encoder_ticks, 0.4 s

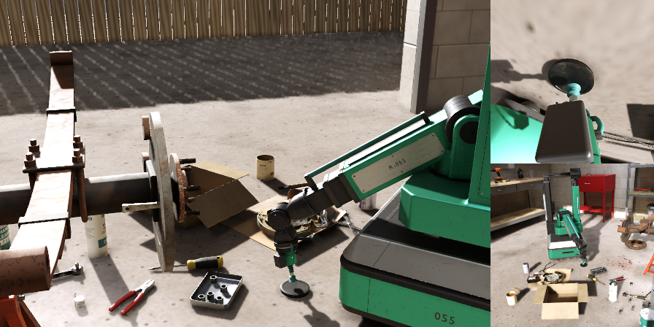R joints -19 56 33 43 8 -69 -46, 440 160 27, -25 6 -97, 84 -48 -25, 0. Torso joints 21. Camera -207 1468 916, 49 -80 -34, -85 -52 -1
1834,2690,33,43,2142,1258,1523,0,21

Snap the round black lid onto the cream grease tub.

1833,2674,40,49,2141,1274,1512,0,21
